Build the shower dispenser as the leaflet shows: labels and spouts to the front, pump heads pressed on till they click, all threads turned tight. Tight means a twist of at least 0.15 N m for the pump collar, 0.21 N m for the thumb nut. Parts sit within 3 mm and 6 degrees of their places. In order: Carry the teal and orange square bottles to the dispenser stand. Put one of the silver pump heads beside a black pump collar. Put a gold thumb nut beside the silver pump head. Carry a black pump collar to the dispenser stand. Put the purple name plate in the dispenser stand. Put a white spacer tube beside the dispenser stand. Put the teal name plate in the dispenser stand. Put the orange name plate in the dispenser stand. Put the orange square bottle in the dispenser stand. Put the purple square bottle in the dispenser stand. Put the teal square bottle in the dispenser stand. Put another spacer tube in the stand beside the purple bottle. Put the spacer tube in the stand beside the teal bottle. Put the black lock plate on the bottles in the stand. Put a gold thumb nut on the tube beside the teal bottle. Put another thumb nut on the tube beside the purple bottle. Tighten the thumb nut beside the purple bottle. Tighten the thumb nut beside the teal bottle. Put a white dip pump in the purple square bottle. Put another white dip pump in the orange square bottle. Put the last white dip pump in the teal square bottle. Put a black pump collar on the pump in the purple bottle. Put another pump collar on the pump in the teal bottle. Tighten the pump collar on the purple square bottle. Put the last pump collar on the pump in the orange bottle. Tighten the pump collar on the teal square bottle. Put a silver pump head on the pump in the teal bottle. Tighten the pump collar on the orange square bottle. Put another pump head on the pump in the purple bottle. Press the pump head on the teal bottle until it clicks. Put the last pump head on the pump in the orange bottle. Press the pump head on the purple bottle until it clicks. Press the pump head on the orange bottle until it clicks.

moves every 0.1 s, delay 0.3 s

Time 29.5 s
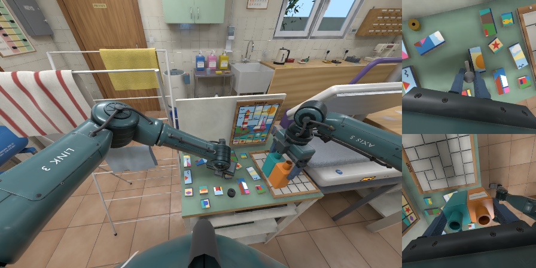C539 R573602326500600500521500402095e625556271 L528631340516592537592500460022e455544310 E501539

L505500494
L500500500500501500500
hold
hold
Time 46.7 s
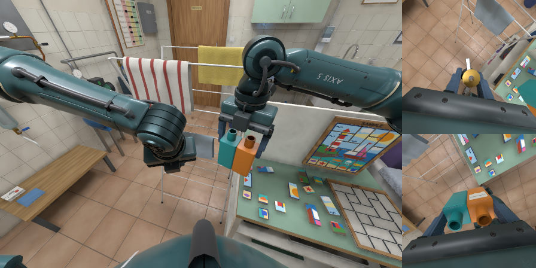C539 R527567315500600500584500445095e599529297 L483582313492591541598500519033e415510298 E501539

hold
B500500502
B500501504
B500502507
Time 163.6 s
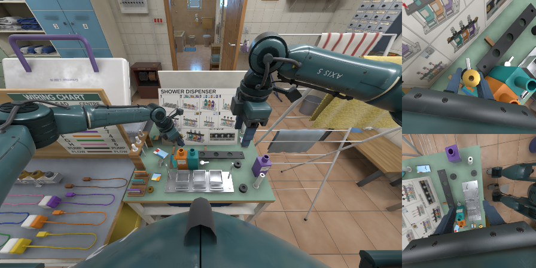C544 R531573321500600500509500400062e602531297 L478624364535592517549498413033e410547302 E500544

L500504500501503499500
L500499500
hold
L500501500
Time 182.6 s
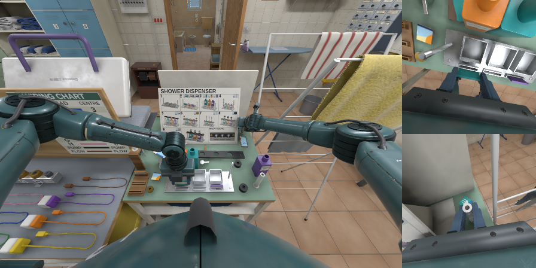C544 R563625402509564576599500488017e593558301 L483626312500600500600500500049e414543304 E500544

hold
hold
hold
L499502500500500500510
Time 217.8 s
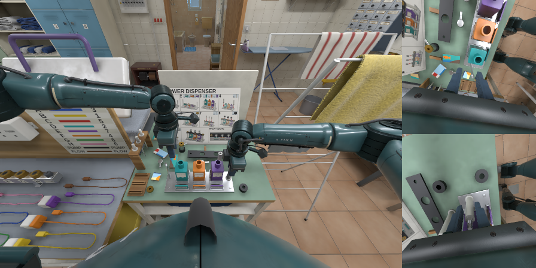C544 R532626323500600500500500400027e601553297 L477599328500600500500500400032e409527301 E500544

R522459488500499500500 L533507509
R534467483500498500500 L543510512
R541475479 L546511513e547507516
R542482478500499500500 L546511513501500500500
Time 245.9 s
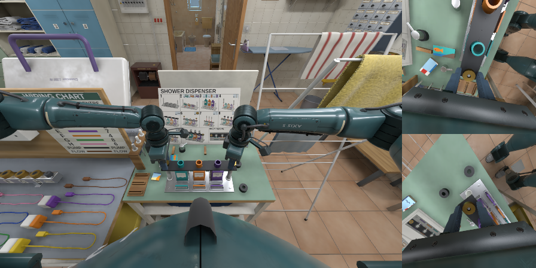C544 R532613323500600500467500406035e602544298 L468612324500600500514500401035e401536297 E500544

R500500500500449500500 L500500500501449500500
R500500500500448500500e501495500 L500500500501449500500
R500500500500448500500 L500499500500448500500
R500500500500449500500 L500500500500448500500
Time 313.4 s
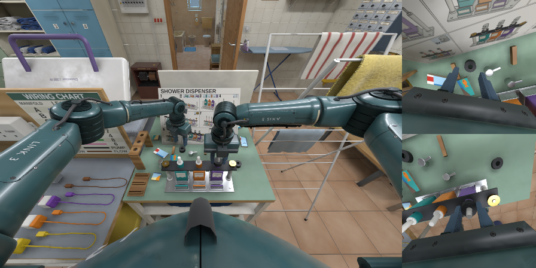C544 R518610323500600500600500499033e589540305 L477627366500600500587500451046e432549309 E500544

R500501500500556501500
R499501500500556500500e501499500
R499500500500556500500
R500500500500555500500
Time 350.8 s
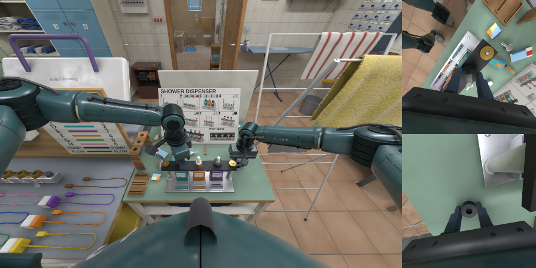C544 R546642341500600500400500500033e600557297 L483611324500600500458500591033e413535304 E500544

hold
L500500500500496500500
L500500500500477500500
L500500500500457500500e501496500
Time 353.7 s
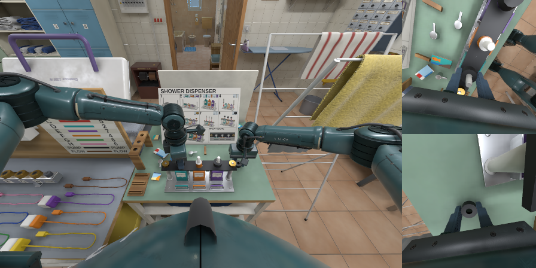C544 R546642341500600500400500500033e600557297 L483610324500600500520500402033e414533304 E500544

L500500500500541500500
L500500500500549500500e500499500
L500500500500551500500
L500501500500551500500
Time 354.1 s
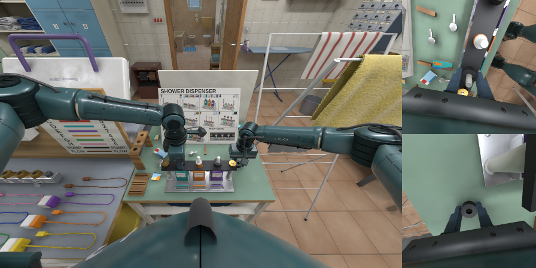C544 R546642341500600500400500500033e600557297 L483610324500600500497500400033e414533304 E500544

L500501500499551500500e500499500
L500501500499552500500
L500501500500552500500
L500501500500551500500
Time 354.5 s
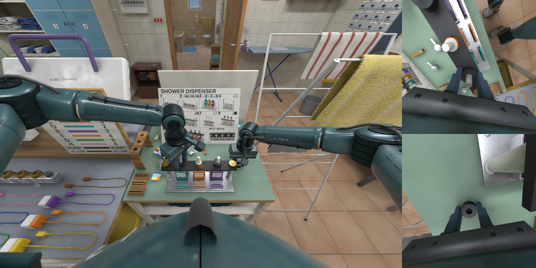C544 R546642341500600500400500500033e600557297 L483611324500600500429500429033e414534304 E500544

L500501500499551500500e499501500
L500501500499551500500
L500501500499551500500e500498500
L500501500499552500500
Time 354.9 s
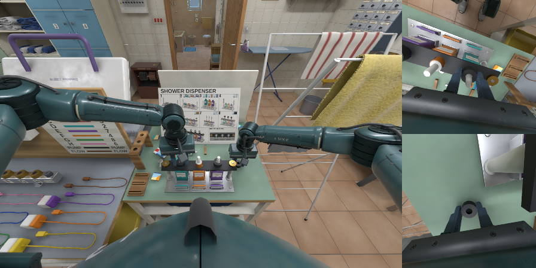C544 R546642341500600500400500500033e600557297 L483610324500600500401500490033e414534304 E500544

L500501500500548500500
L500501500500531500500
L500500500500513500500
hold
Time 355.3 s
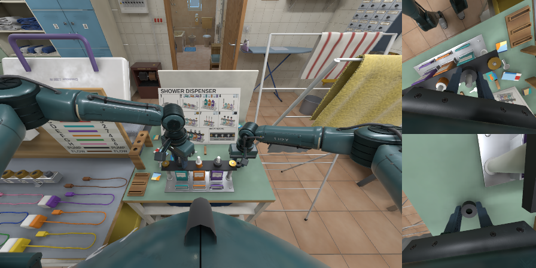C544 R546642341500600500400500500033e600557297 L483611324500600500426500567033e414534304 E500544

hold
L500500500500501500510
hold
hold
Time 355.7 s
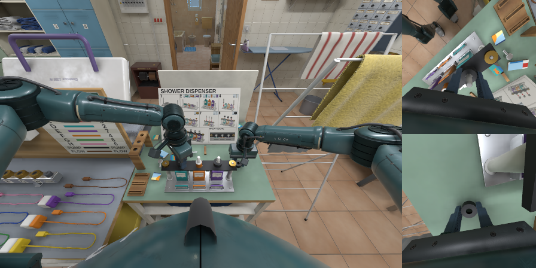C544 R546642341500600500400500500033e600557297 L483611324500600500440500580032e413535304 E500544

hold
L500500500500497500500
L500500500500478500500e500499500
L500500500500457500500
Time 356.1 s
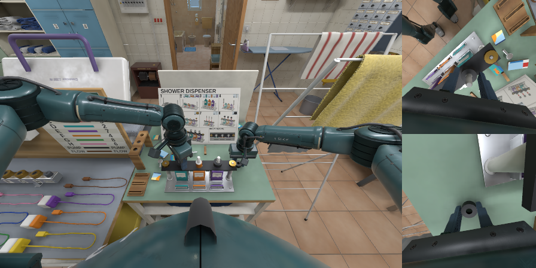C544 R546642341500600500400500500033e600557297 L483611324500600500440500580042e413535304 E500544

L500500500500448500500e500499500
L500500500500447500500
L500500501501446501500e500497500
L500501500500450501500
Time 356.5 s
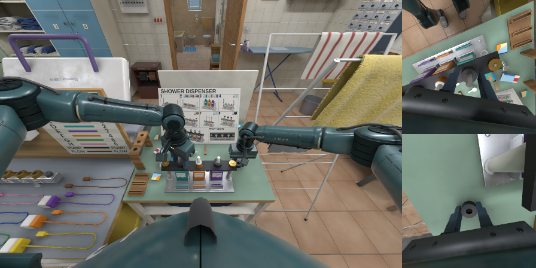C544 R546642341500600500400500500033e600557297 L483611324500600500413500549042e413535304 E500544

L500500500500469500500
hold
L500500500500498500500
L501500500500500500482
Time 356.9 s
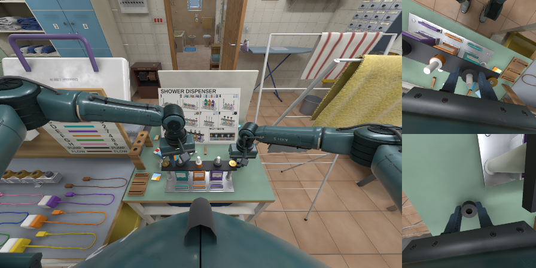C544 R546642341500600500400500500033e600557297 L483611324500600500403500477042e414534304 E500544

hold
L500500500
hold
L500500500500503500500
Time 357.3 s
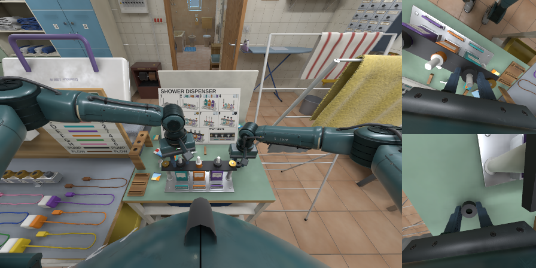C544 R546642341500600500400500500033e600557297 L483611324500600500404500472034e413534304 E500544

L500500500500515500500
L500500500500528500500e500498500
L500500500500535500500
L500500500500534500500
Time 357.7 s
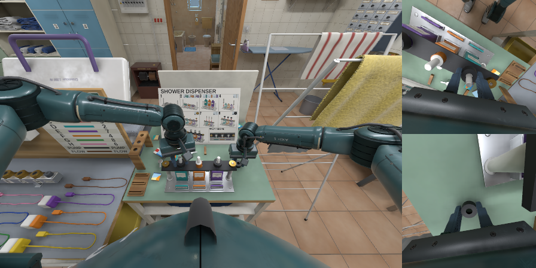C544 R546642341500600500400500500033e600557297 L483611324500600500403500476033e413535304 E500544

L500500500500521500500
L500500499500509500500
L500500499
L500500499500503500490
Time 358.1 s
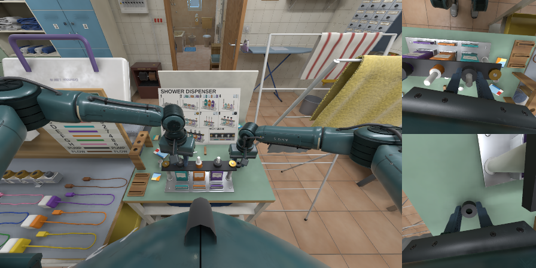C544 R546642341500600500400500500033e600557297 L483611324500600500402500520032e413535304 E500544

L500500499500502500510
hold
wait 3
L500500500499502500500
hold
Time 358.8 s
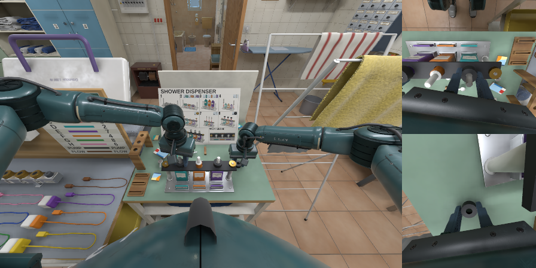C544 R546642341500600500400500500033e600557297 L483611324500600501403500522032e413535304 E500544

hold
L500496500
R500497500 L500477500
R500492500500499500500 L498458502500499500495e496476495
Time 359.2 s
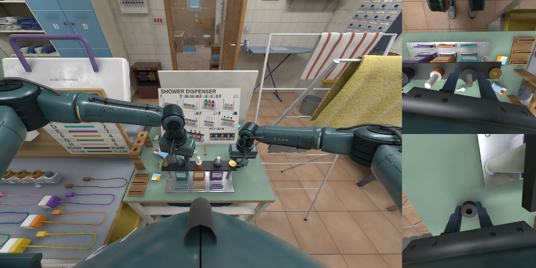C544 R546642341500600500400500500033e600557297 L483611324500600500403500524042e413535304 E500544

R499482500500493500500 L489462508500496500500
R497473499500486500500 L479478515500493500500
R494468498500483500500 L468500522500490500500
R493468497500483500500 L462516526500488500500
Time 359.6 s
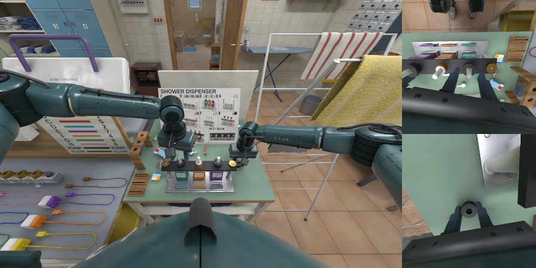C544 R546640341500600500400500499033e601556297 L482602324500600500403500524039e412530303 E500544

R491469496500482500500 L461527525500487501500
R488469494500482500500 L464533524500487501500e489515495
R485470493500482500500 L469539521500488500500e493516497
R483472493500483500500 L474542518501488500500
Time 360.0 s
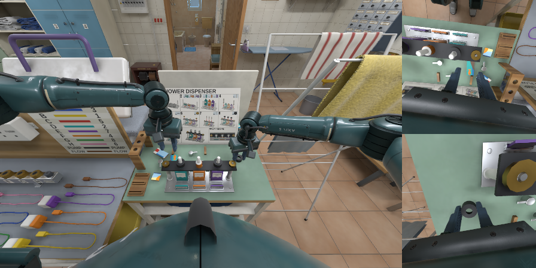C544 R544627340500600500403500476033e603550297 L470599333501600500400501510037e404530299 E500544

R482474492499483499500 L481542513501489501500
R480475491499482500500e490485507 L488539508500491501500
R478477490500482500500 L495524503500494500500
R477478489500483500500
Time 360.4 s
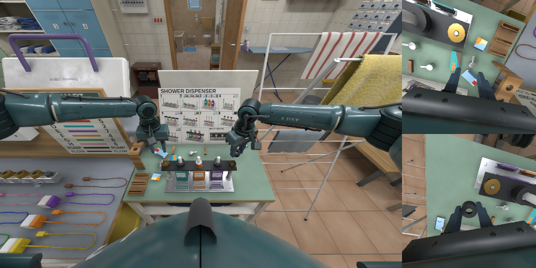C544 R538614337500600501413500451033e602544298 L456615342500600500400500491037e401537297 E500544

R475480489500483500500
R474482489500483500500 L500499500
R473483488500482500500
R472485487500482500500
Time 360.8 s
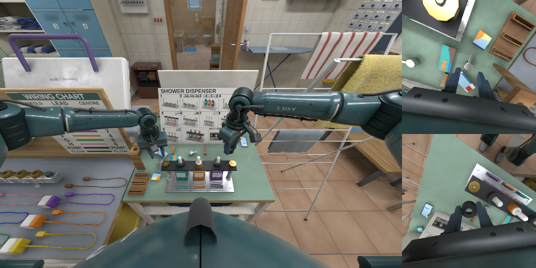C544 R528604333500600500429500430033e597538301 L453626344500600499402500481037e402543298 E500544

R471488487500483501500
R472492488500483501500
R474499489500484500500
R479504491500487500500
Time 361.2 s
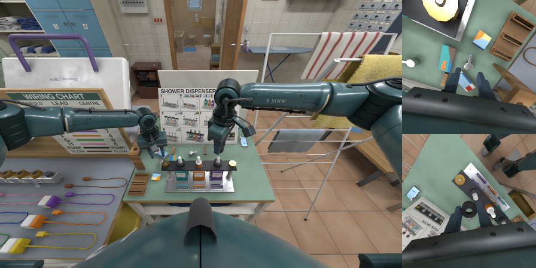C544 R517596327500600500451500413033e589535305 L453626344500600500402500481037e402543298 E500544

R488504494500492500500
R496502498
hold
hold
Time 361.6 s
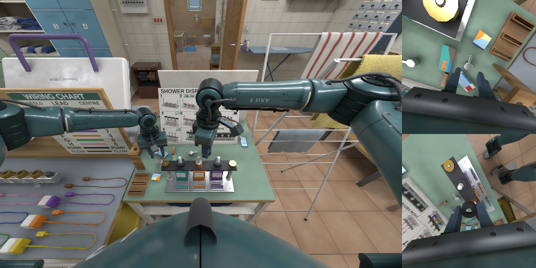C544 R506595323500600500472500404033e580535308 L453626344500600500402500481037e402543298 E500544

R491507502 L501514499
R482514504 L503528499500501500500
R486514503 L502533499
R495510501 L500528500e506512502
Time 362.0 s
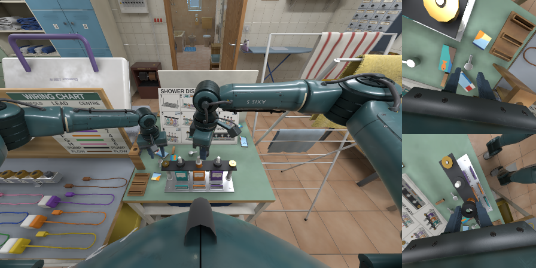C544 R505596322500600500475500403033e579535308 L453626344500600500402500481037e402543298 E500544

R500510500 L500517499501500500500e503506501
R501513500 L501505500501500500477
R500513500
R500511500
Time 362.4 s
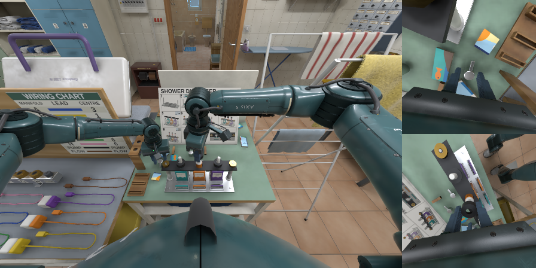C544 R500601323500600500474500403033e574538310 L454638344500600499402500482037e405549299 E500544

R500515500 L500500500
R501518500
R501512500
R501506500
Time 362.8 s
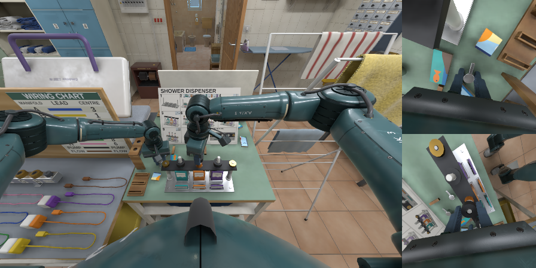C544 R500606323500600500474500403033e574541310 L454639344500600500402500482023e405549299 E500544

hold
hold
hold
R500506500500522500500
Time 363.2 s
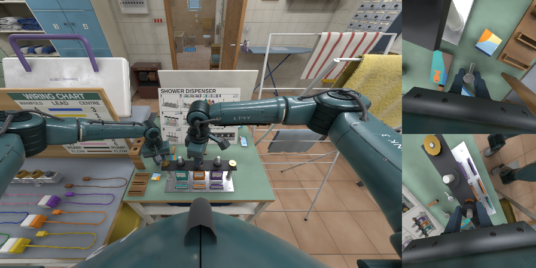C544 R500610323500600500475500403033e574543310 L454640344500600500402500482023e405549299 E500544

R500506500500544500500e500500500
R500506500500553500500
R499506500500553500500
R499506500500553500500
R499506500500553500500
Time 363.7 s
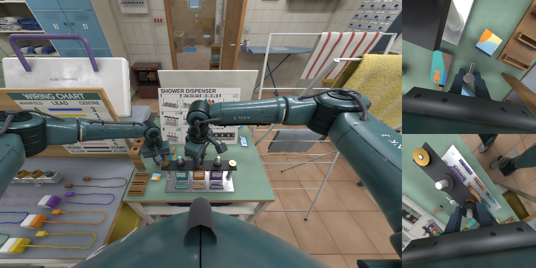C544 R500610323500600500446500416033e573542310 L454640344500600500402500482023e405549299 E500544

R500506500499554500500
R500506501499554500500
R500506501500553500500
R501506501500553499500
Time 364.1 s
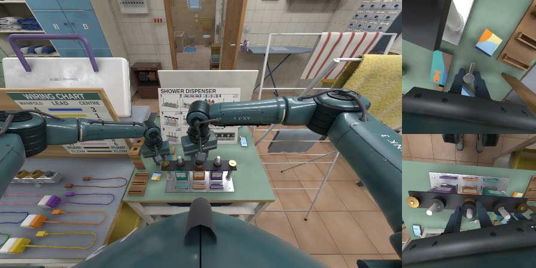C544 R500610323500600501405500469033e573543310 L454640344500600500402500482023e405549299 E500544

R501503501500554500500
R501503502500554500500
R501503502500553500500e500500500
R501503502500549500500
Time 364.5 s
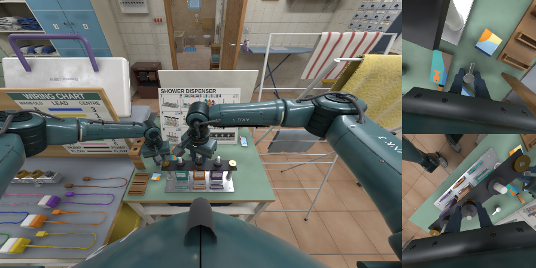C544 R499610323500600501417500555033e573545310 L454640344500600500402500482023e405549299 E500544

R502503501500532500500
hold
hold
hold
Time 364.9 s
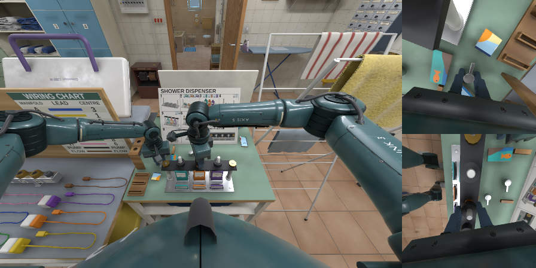C544 R499610323500600500479500598033e573545310 L454640344500600500402500482023e405549299 E500544

R501503501500501500510
R501503501500501500509
R501503501500500500500
hold
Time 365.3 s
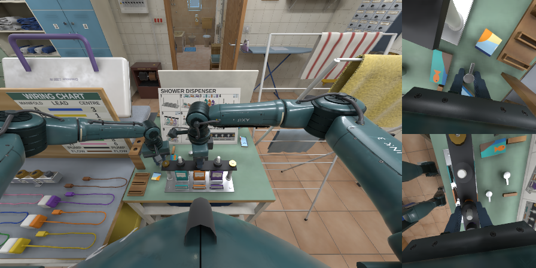C544 R500610323500600500489500599033e574545310 L454640344500600500402500482023e405549299 E500544

R500499500500487500500
R500499500500465500500
R500499501500450500500
R500499500500446500500
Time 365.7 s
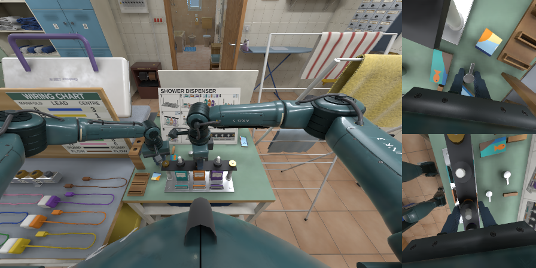C544 R500611323500600500489500599042e574546310 L454640344500600500402500482023e405549299 E500544

R500500500500445500500
R500500500500444500500
R500500500501444500500
R500500500501445500500
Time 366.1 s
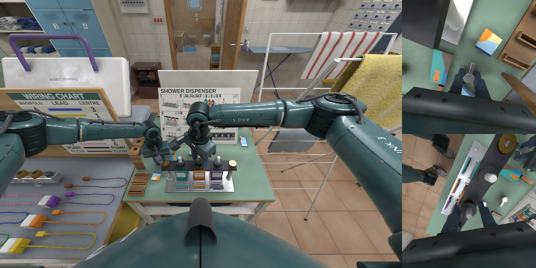C544 R500611323500600500424500565042e574545310 L454640344500600500402500482023e405549299 E500544

R500499500500445500500
R500499500500445500500e501495500
R500500500500445500500
R500500500500445500500
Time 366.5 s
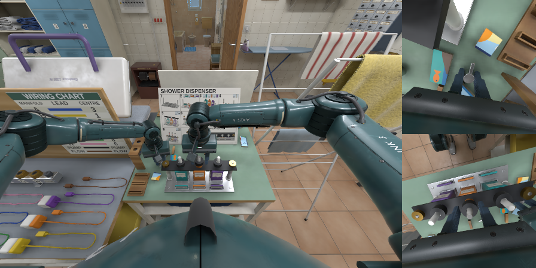C544 R500611323500600501401500488042e573544310 L454640344500600500402500482023e405549299 E500544

R500500500500444500500
R500500500500444500500
R500500499500445500500
R500499500500445500500
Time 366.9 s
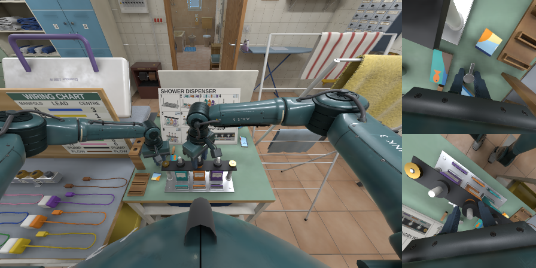C544 R500611323500600500434500425042e573543310 L454640344500600500402500482023e405549299 E500544

R500499500500445500500
R500500500500445500500
R500500500500444500500
R500500500500444500500e500496500
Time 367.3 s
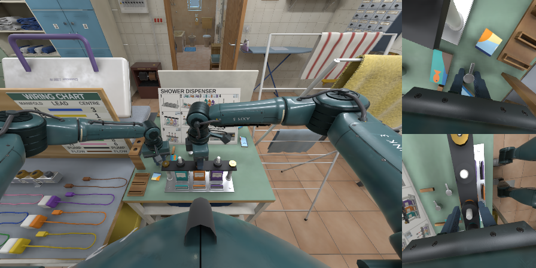C544 R500611323500600500522500402042e573543310 L454640344500600500402500482023e405549299 E500544

R500500500500445500500
R500500500500445500500
R500500500500445500500
R500499500500445500500
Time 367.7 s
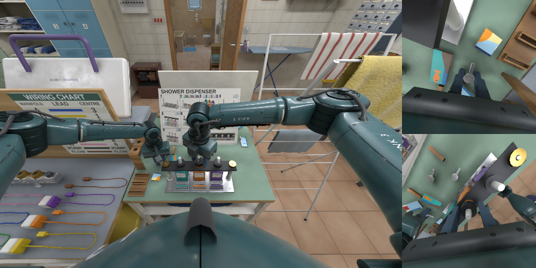C544 R500611323500600500587500451042e573543310 L454640344500600500402500482023e405550299 E500544

R500499500500444500500
R500499500500444500500
R500500500500445500500
R500500500500445500500
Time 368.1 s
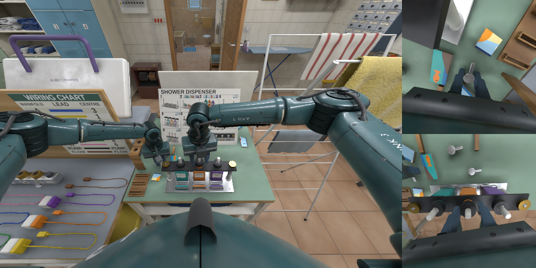C544 R500611323500600500595500531042e573542310 L454641344500600500402500482023e405550299 E500544

R499500500500457500500
R499500500500479500500
R500500500
hold
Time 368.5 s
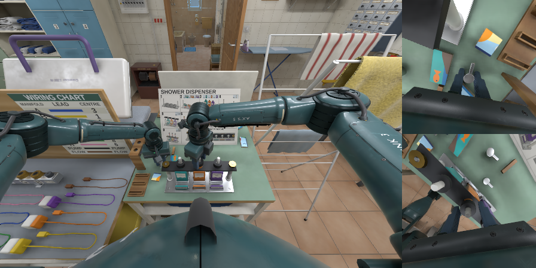C544 R500611323500600500543500590042e573542310 L454641344500600500402500482023e405550299 E500544

R500500500500501500482
hold
hold
hold
